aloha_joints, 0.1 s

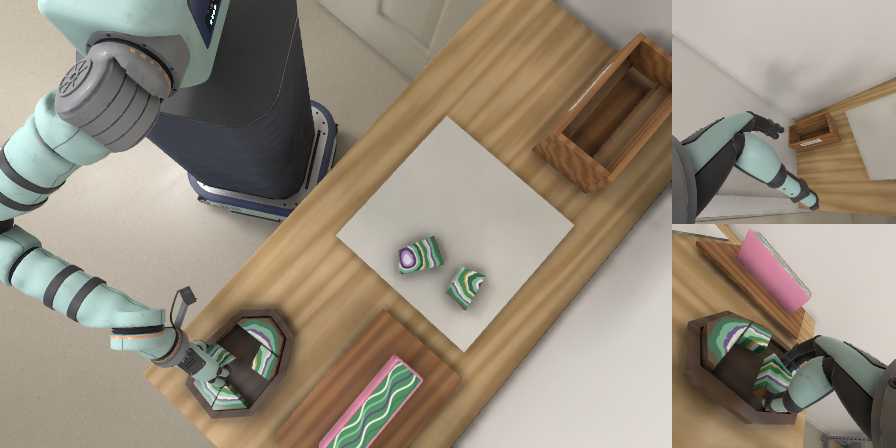R joints -53 41 39 123 63 -61 42, 154 -577 73, 0 0 -100, 80 -60 0, 39, tips 13 12 105, 18 64 105, 4 63 105. L joints 131 45 -86 86 128 -100 100, 478 15 499, 0 0 -100, -100 0 0, 81, tips 13 10 103, 18 -89 104, 3 -90 105. Torso joints 324. Base. Camera 356 -422 1041, -4 14 -99, 98 21 -1
[2.294, 0.785, -1.502, 1.506, 2.230, -1.744, 1.751, 1.00, 0.013, 0.010, 0.103, 0.018, -0.089, 0.104, 0.003, -0.090, 0.105, -0.928, 0.713, 0.682, 2.144, 1.091, -1.059, 0.734, 0.48, 0.013, 0.012, 0.105, 0.018, 0.064, 0.105, 0.004, 0.063, 0.105, 0.324, 0.000, 0.000, 0.000]

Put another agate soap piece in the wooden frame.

[2.294, 0.784, -1.502, 1.505, 2.230, -1.744, 1.751, 1.00, 0.013, 0.010, 0.103, 0.018, -0.089, 0.104, 0.003, -0.090, 0.105, -0.919, 0.708, 0.670, 2.135, 1.080, -1.053, 0.727, 0.30, 0.014, 0.026, 0.103, 0.018, 0.055, 0.103, 0.004, 0.058, 0.104, 0.324, 0.000, 0.000, 0.000]
